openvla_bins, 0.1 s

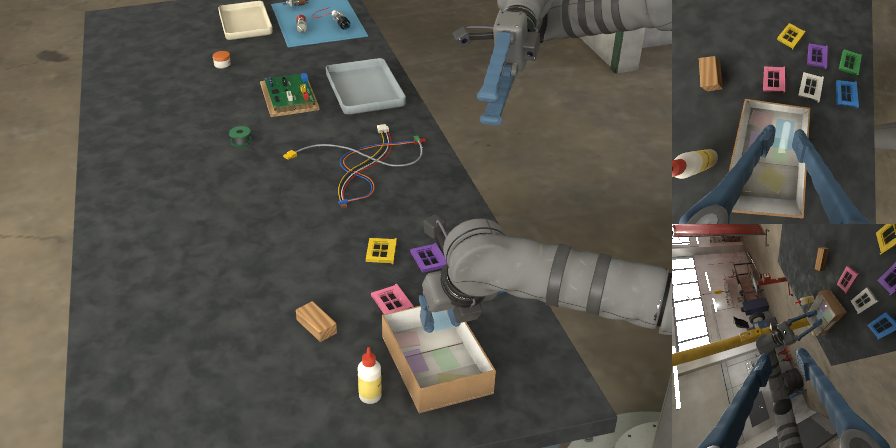R 246 -189 1378, -33 82 -47, 22 55 80, 40. L 163 143 1339, -9 40 91, 97 -19 18, 28. Camera 1852, -5 -80 -60

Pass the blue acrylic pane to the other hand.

128 128 130 128 128 128 81 129 120 127 133 132 120 45
